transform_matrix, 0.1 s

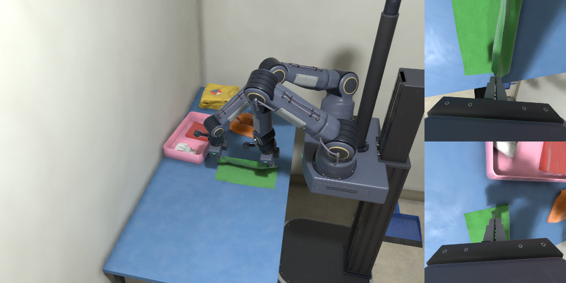R 537 38 86, 0 -32 -95, -1 -95 32, 2. L 303 38 84, -15 -32 -94, -1 -95 32, 2. Base. Camera 190 1301 1159, 23 -76 -60, -96 -26 -3
right matrix: 1.000 -0.009 -0.004 0.537 -0.010 -0.949 -0.317 0.038 -0.001 0.317 -0.949 0.086; gripper: 0.002
left matrix: 0.989 -0.009 -0.148 0.303 -0.056 -0.946 -0.319 0.038 -0.137 0.324 -0.936 0.084; gripper: 0.002
base: 0.000 0.000 0.000

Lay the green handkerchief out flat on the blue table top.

right matrix: 1.000 -0.010 0.000 0.536 -0.010 -0.935 -0.354 0.057 0.004 0.354 -0.935 0.074; gripper: 0.000
left matrix: 0.989 -0.011 -0.144 0.302 -0.062 -0.933 -0.356 0.056 -0.131 0.361 -0.923 0.074; gripper: 0.000
